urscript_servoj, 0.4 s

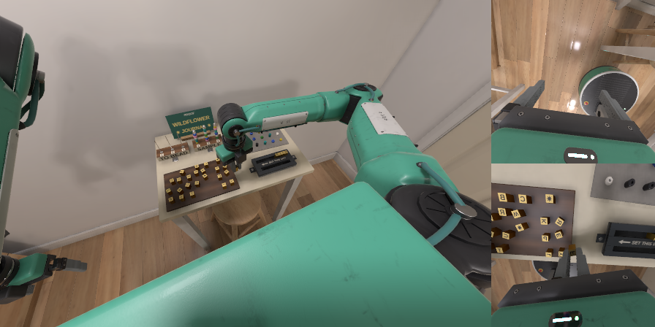R joints 79 42 -86 124 -100 92 71, 451 -143 77, 0 0 -100, 18 -98 0, 13. L joints 116 -14 134 135 97 47 67, 344 420 33, 0 0 -100, 0 -100 0, 110. Torso joints 560. Base. Head -24 53. Camera 122 -31 562, 54 -25 -80, -41 -91 0
servoj([1.3731, 0.7387, -1.5047, 2.1715, -1.7378, 1.6010, 1.2456]) # right
rq_move(225) # right
servoj([2.0205, -0.2465, 2.3338, 2.3526, 1.6898, 0.8182, 1.1609]) # left
rq_move(0) # left
set_torso([0.560])
set_base([0.000, 0.000, 0.0000])
set_head([-0.4252, 0.9264])

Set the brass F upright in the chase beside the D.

servoj([1.3482, 0.9367, -1.4643, 2.1833, -1.7298, 1.5930, 1.8928]) # right
rq_move(255) # right
servoj([2.0236, -0.2481, 2.3320, 2.3537, 1.6854, 0.8187, 1.1641]) # left
set_torso([0.558])
set_base([0.000, 0.000, 0.0001])
